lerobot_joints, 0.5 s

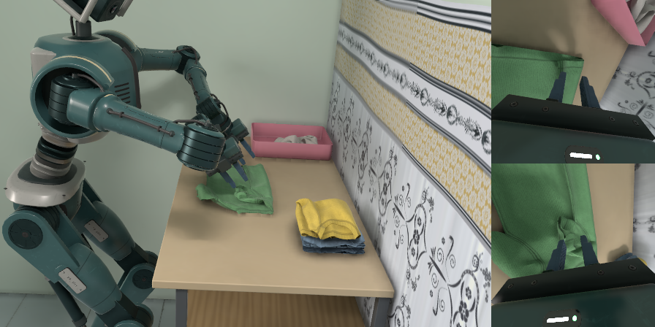R joints 79 26 -102 119 -143 71 9, 437 1 59, 55 25 -80, 82 2 57, 28. L joints 83 50 -109 123 32 -76 2, 476 207 50, 62 13 -78, 78 3 63, 28. Torso joints 341. Base. Camera 340 -1358 646, 8 93 -37, 100 -6 6
{"right_j1.pos": 79.4, "right_j2.pos": 25.7, "right_j3.pos": -101.6, "right_j4.pos": 118.8, "right_j5.pos": -143.2, "right_j6.pos": 71.2, "right_j7.pos": 9.0, "right_grip.pos": 26, "left_j1.pos": 83.4, "left_j2.pos": 49.5, "left_j3.pos": -108.5, "left_j4.pos": 123.0, "left_j5.pos": 32.4, "left_j6.pos": -76.2, "left_j7.pos": 2.4, "left_grip.pos": 25, "t1.pos": 341.1, "forward.pos": 0.0, "left.pos": 0.0, "turn_left.pos": 0.0}

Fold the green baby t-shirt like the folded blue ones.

{"right_j1.pos": 82.1, "right_j2.pos": 28.0, "right_j3.pos": -96.9, "right_j4.pos": 122.6, "right_j5.pos": -130.8, "right_j6.pos": 71.7, "right_j7.pos": 6.9, "right_grip.pos": 26, "left_j1.pos": 88.0, "left_j2.pos": 50.2, "left_j3.pos": -105.4, "left_j4.pos": 125.8, "left_j5.pos": 47.9, "left_j6.pos": -81.4, "left_j7.pos": -4.0, "left_grip.pos": 25, "t1.pos": 341.1, "forward.pos": 0.0, "left.pos": 0.0, "turn_left.pos": 0.0}
